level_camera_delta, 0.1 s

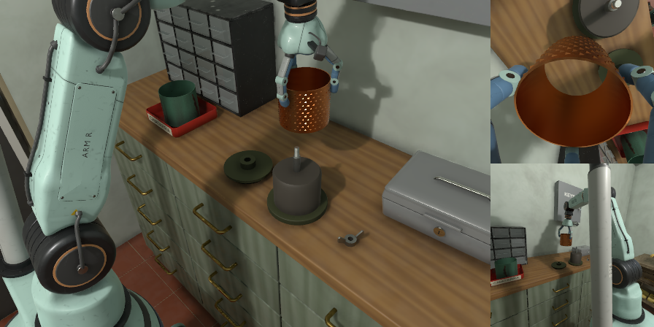R 91 399 760, 5 100 6, -97 4 26, 104, tips 0 -60 147, 54 31 147, -51 29 147. Base. Camera 638, -5 62 79, 100 8 0

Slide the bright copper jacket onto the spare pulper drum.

R489480457499500500485t500511500i485493500m515491500 B500500500
